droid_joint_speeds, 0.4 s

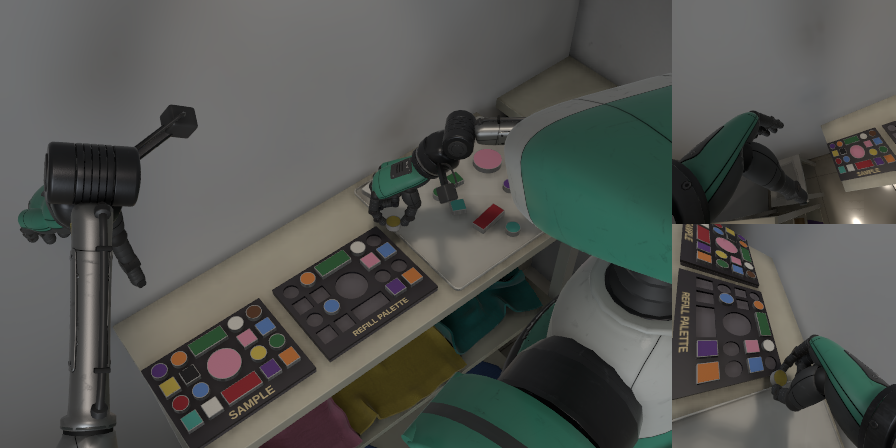R joints 35 55 -49 96 64 -44 -8, 506 -229 55, 1 0 -100, 80 60 1, 12, tips 16 28 124, 15 65 125, 7 44 63, -10 43 56, -22 42 51. L joints 94 61 -56 106 74 -96 40, 499 261 470, 0 0 -100, -100 0 0, 96, tips 15 12 123, 21 -106 124, 4 -106 125, -13 -107 122, -28 -104 102. Torso joints 302. Base. Camera -58 442 1096, 47 -44 -77, -74 -67 -7

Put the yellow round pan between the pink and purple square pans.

[-0.04, -0.13, -0.11, 0.26, -0.17, -0.07, 0.02, 1.00, 0.000, 0.000, 0.000, 0.000, 0.000, 0.000, 0.000, 0.000, 0.000, 0.000, 0.000, 0.000, 0.000, 0.000, 0.000, 0.00, 0.00, 0.00, 0.00, 0.00, 0.00, 0.00, 0.00, 0.000, 0.000, 0.000, 0.000, 0.000, 0.000, 0.000, 0.000, 0.000, 0.000, 0.000, 0.000, 0.000, 0.000, 0.000, 0.000, 0.000, 0.000, 0.000]
